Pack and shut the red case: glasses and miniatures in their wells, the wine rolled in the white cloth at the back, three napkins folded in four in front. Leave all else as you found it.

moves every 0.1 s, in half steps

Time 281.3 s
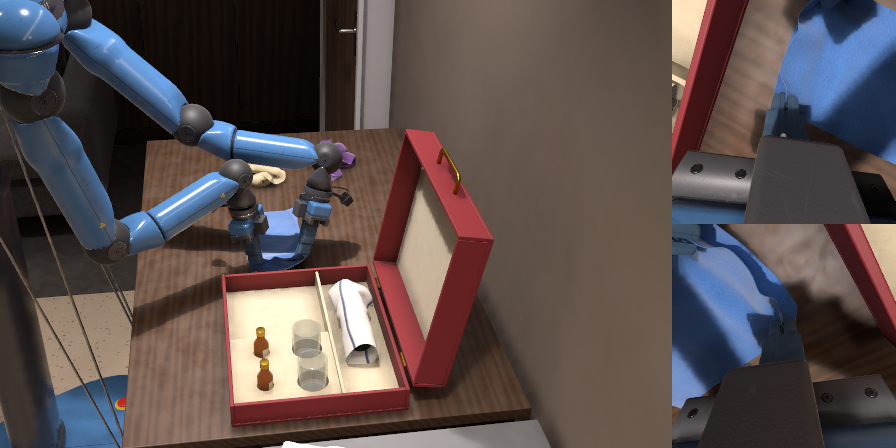C532 R461782664516599502472506404002e391736613 L488780670477592470462520590002e424710697

R500476504498478488500 L500484504505510502500
R498476505498480488500 L500484504503510503500
R500480504496484491500 L497486503503508503500
R499486503498488494500 L499492503503506501500
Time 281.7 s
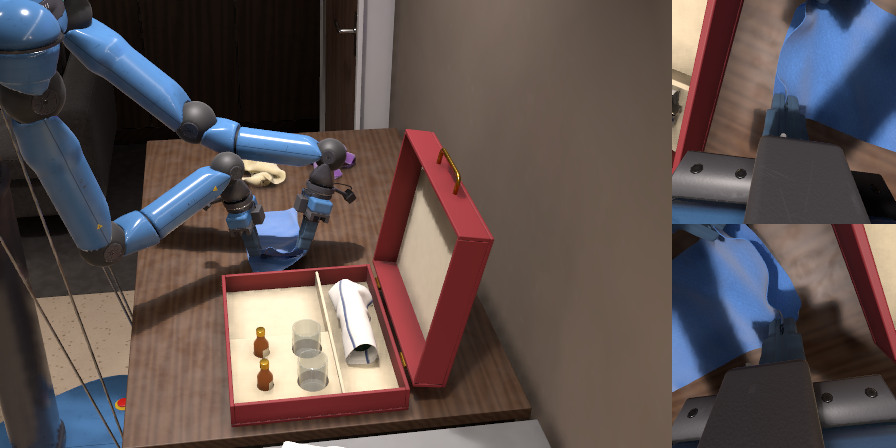C532 R461777665524597503486506401002e389736612 L488777670473593474467517593002e426708696

L501496502
L500498500
hold
hold
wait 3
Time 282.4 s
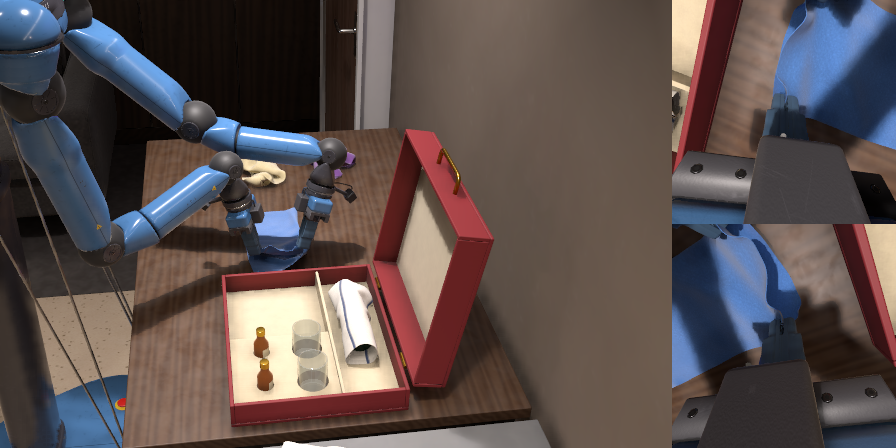C532 R461777665524597503487506401002e388737612 L488776671473593474468516593002e426708696

R503504501501504502500 L500502500
R505510502502510506500 L500504500
R508514503502514510500 L500506500
R510516505502518512500 L500508500
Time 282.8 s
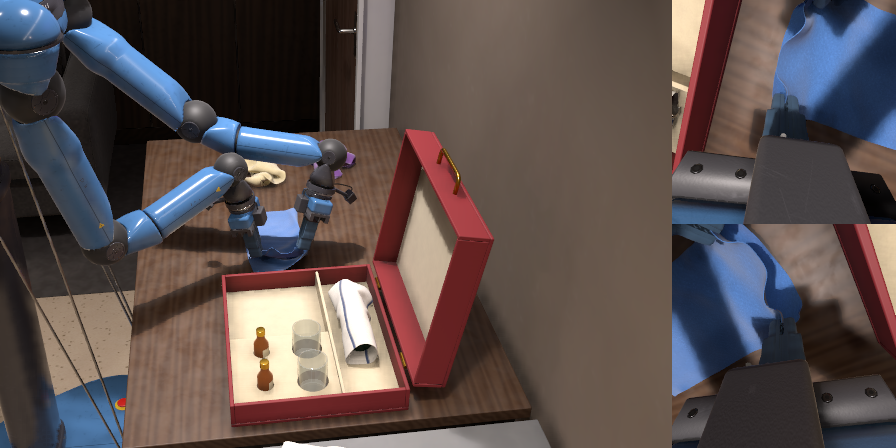C532 R462779665520598502480506402002e390736613 L488777671473593474468516593002e426707696

R510518505502520512500 L500510500
R511518506504518511500 L500508500
R510518505504518511500 L500508500
R510518505502520512500 L500508500
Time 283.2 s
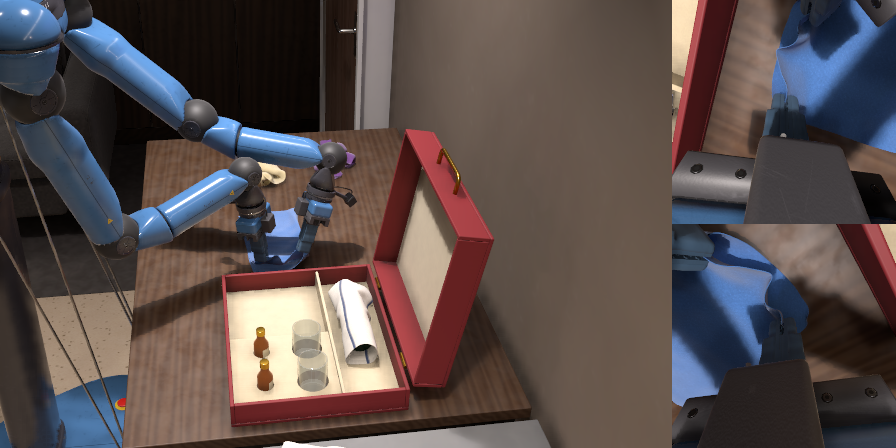C532 R465783667511599503465506406002e395734616 L488779671473593474468516593002e427707696

R508518505502520512500 L500508500
R509518507504518511500 L500508500
R508514505503514507500 L500506500
R505508502502510506500 L500504500
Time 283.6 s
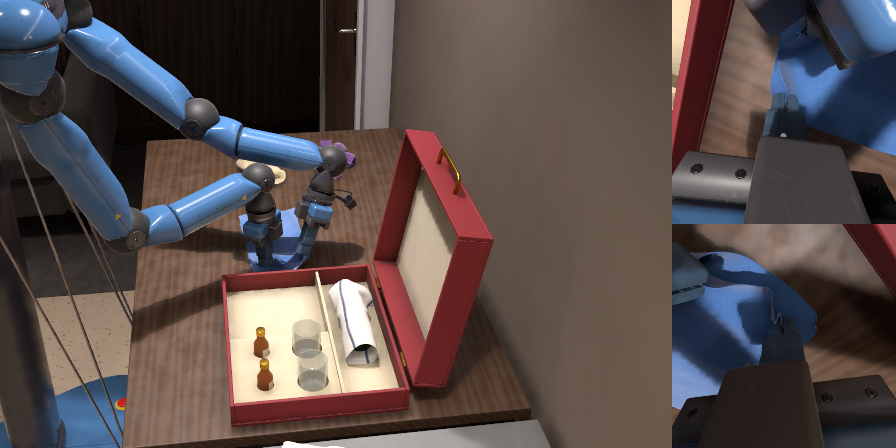C532 R467787668504600504453505412002e400732618 L488781671473593474468516593002e428706696

R500504500501506504500
R500500500
hold
hold
hold
